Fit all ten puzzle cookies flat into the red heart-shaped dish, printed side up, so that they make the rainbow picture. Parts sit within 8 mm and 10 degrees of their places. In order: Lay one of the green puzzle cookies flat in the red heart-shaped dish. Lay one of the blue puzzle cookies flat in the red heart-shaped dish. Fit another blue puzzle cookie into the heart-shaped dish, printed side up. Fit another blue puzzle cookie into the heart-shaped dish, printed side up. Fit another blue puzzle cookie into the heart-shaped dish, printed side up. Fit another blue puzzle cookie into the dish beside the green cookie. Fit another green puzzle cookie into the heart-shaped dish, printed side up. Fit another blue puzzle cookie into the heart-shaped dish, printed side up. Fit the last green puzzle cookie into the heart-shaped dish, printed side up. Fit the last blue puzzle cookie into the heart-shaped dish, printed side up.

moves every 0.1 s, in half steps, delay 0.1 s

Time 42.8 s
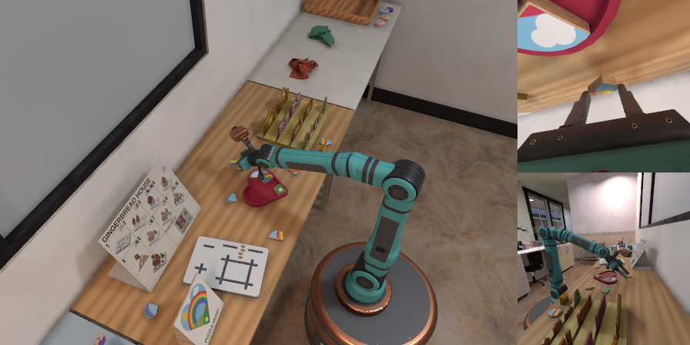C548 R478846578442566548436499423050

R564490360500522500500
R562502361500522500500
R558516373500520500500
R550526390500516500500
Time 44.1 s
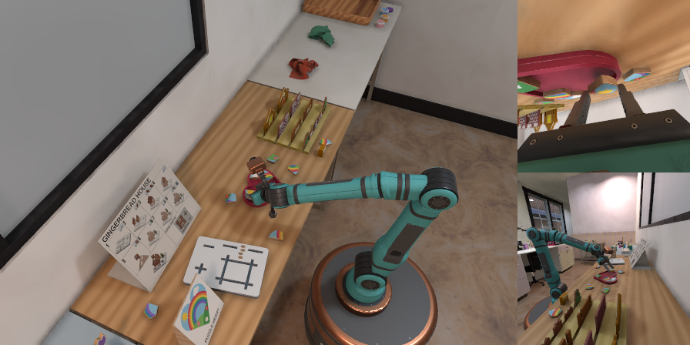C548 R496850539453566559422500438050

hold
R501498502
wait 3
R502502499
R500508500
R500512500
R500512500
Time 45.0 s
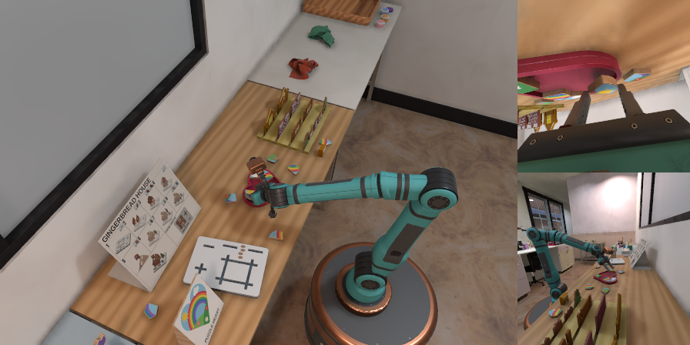C548 R496851539453566559422500438050

R503510501
R503508501
R502508499
R499506498
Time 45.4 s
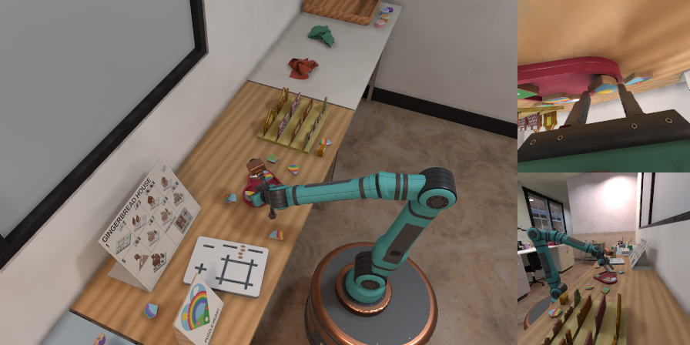C548 R495853539453566559422500438050

hold
hold
hold
hold
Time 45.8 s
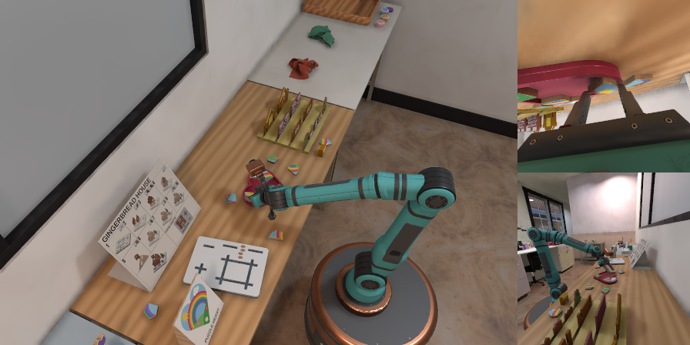C548 R495854539453566559422500438050

R502498499498500501505
hold
hold
hold
hold
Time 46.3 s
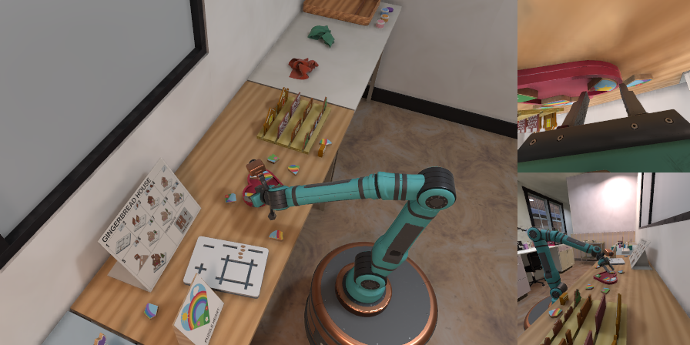C548 R495854539453566559422499438055

hold
R504484495
R509470488500496500500
R524452459500484500500
R540444428500470500500
R559448393500456500500
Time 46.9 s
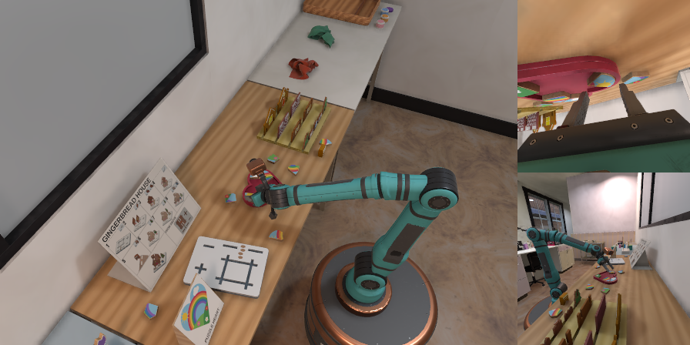C548 R496851537452566557423500436055

R570462370499446498500
R577480354499440498500
R581494349499438498500
R578508356497442499500
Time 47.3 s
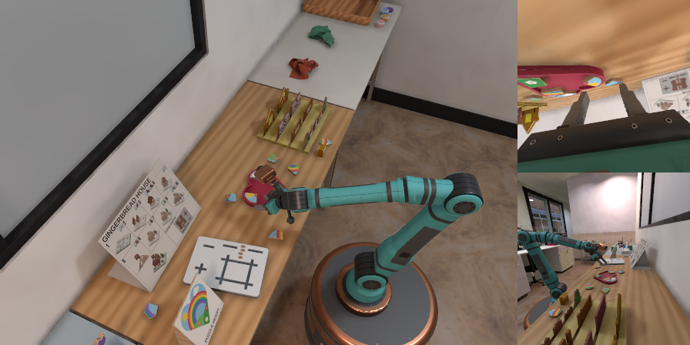C548 R506844517439566543443501418055

R571518372497448499500
R552524402497460499500
R535526434497472499500
R517520463
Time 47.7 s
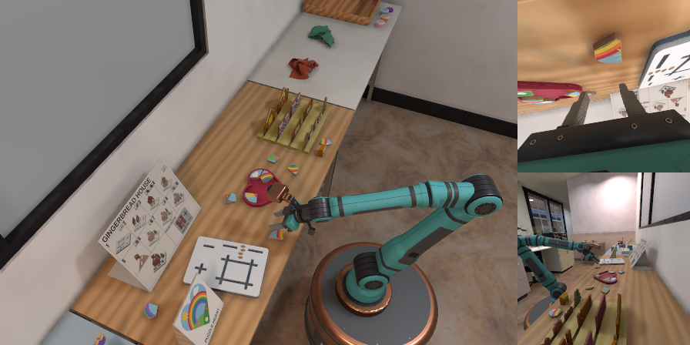C548 R518846496429567523470501405055

hold
R503504493499498498500
hold
hold
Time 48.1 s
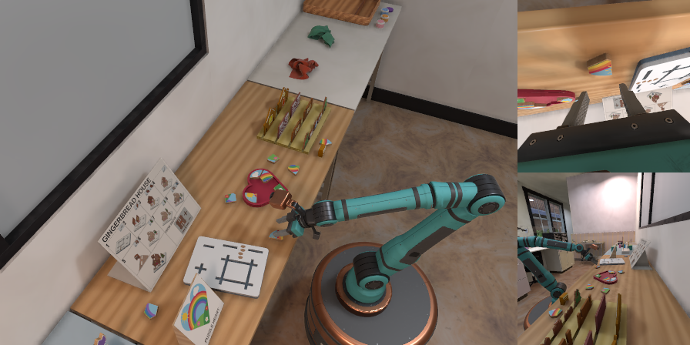C548 R520848491428567517476500403055

hold
R500506500
R500514500
R499528498
R499536498
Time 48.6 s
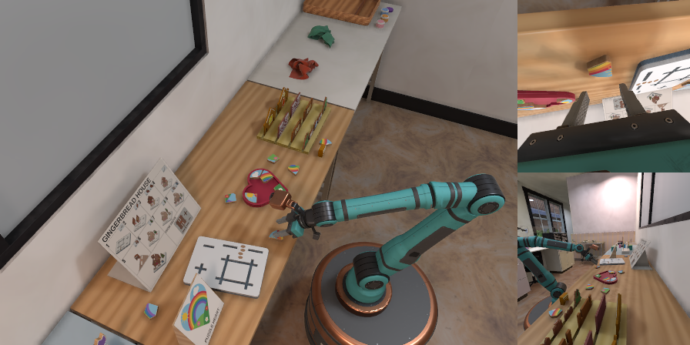C548 R520849491428567517477500403055

R499538498
R502532499
R502524499
R502514499
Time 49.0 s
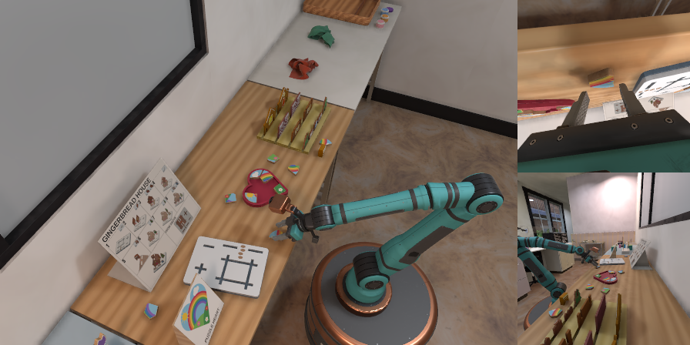C548 R520855491428567517476500403055

R500508500
hold
hold
hold
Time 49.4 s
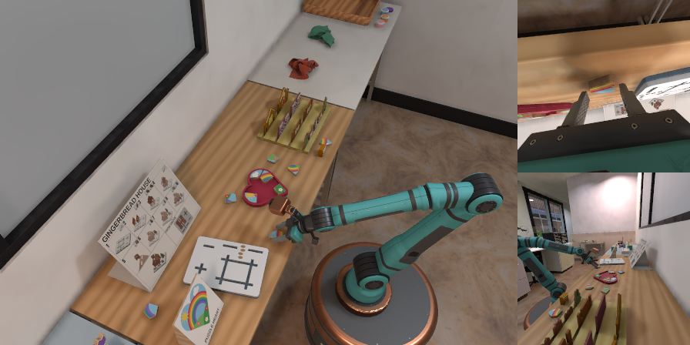C548 R520857491428567517476500403055

R502500499500500500491
hold
hold
hold
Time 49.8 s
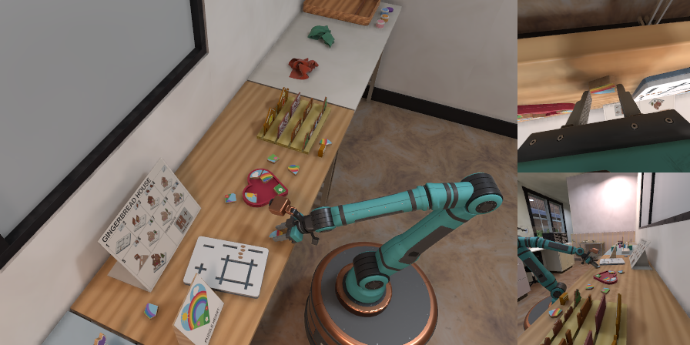C548 R520858491428567517477500403046

hold
hold
hold
R501498502500500500497
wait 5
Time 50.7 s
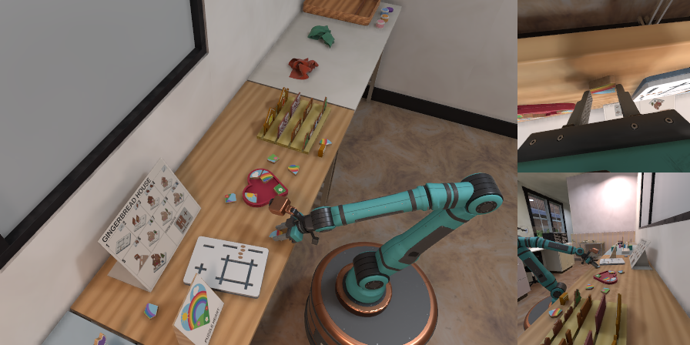C548 R520857491428567517477500403044

R499484503
R495468510
R486448534500498500500
R472436562500496500500
R463438589500494500500
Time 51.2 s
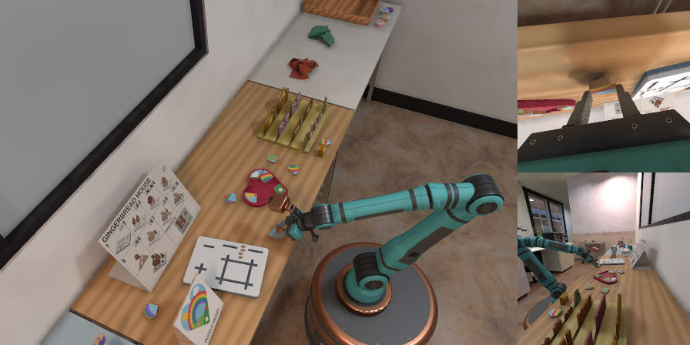C548 R519854493428568517477500403044

R453450604501492502500
R450464618501492502500
R446476627501492502500
R443486636501492502500
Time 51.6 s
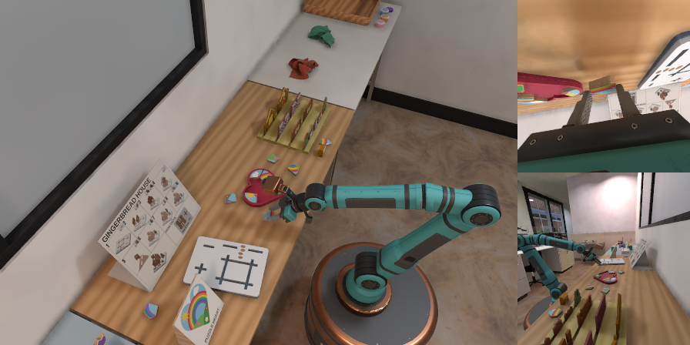C548 R512845509428568514481499402044

R438496644501490502500
R439508645503490501500
R441518637503492501500
R452528616503494501500
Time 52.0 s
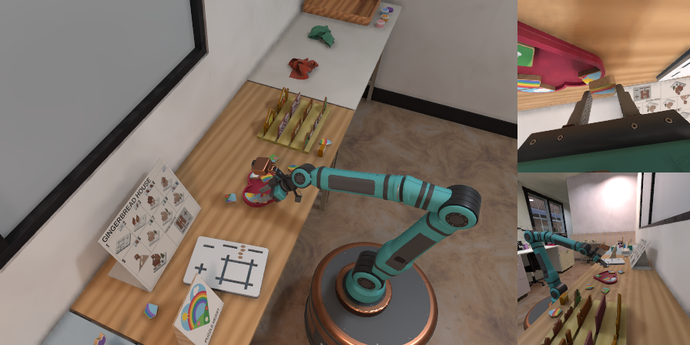C548 R502844531427568510486499401044

R468532581500496500500
R483530548
hold
hold
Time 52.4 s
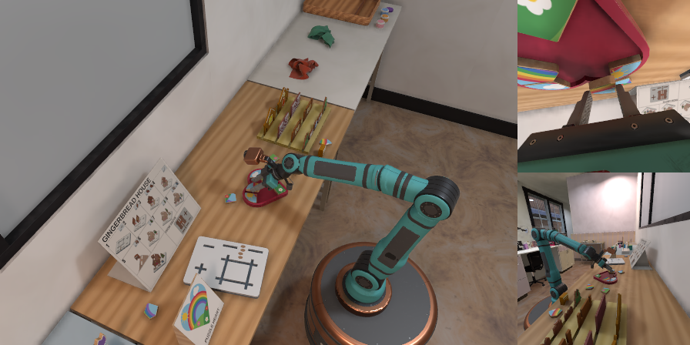C548 R496849547427568507490499401044

R500500500501500502500
hold
hold
hold
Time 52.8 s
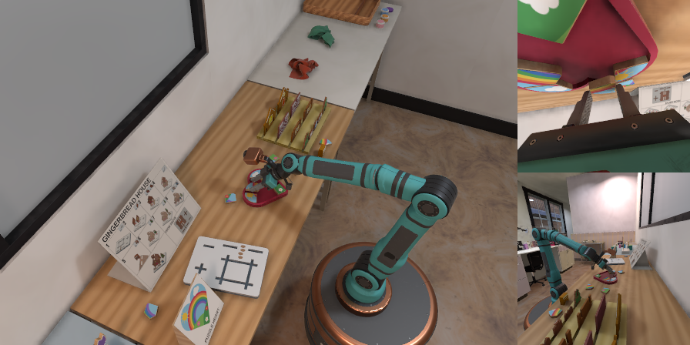C548 R495850548426567508490500401044

R502502499
R502506499
R502510499500498500500
R502512499
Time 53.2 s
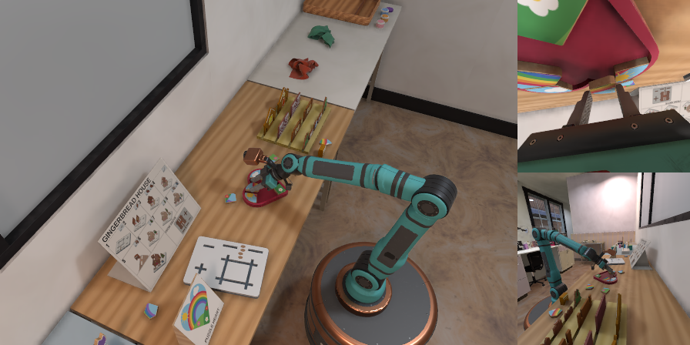C548 R495851548426567508490500401044

R502512499
R502510499
R500506500
hold
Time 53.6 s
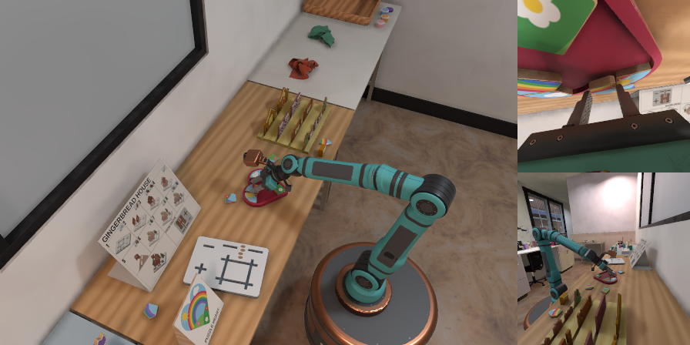C548 R495853548426567507490500400044

hold
R500498500
hold
hold
R502496499500500500505
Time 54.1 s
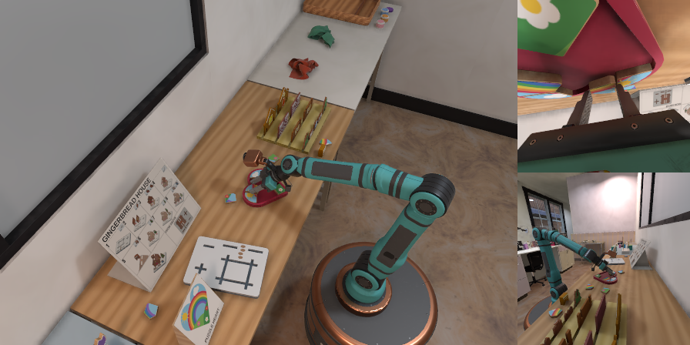C548 R495854549426567507490500400044

hold
hold
R502498499
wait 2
R498484497500496500522
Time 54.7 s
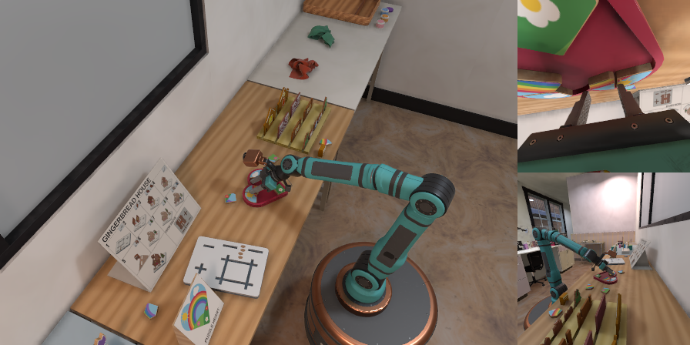C548 R495854549426567507490500400049

R491470494500488500500
R474458485500466500500
R459458476501446502500
R442464467501424502500
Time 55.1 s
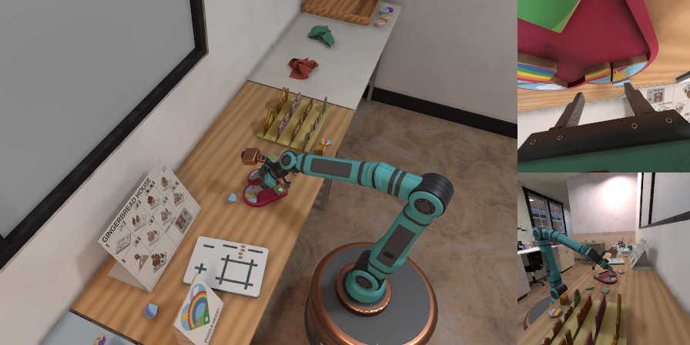C548 R492849547426568499501500400071

R435474463499412503500
R433484459498404501500
R434492461497402502500
R440500464497406502500
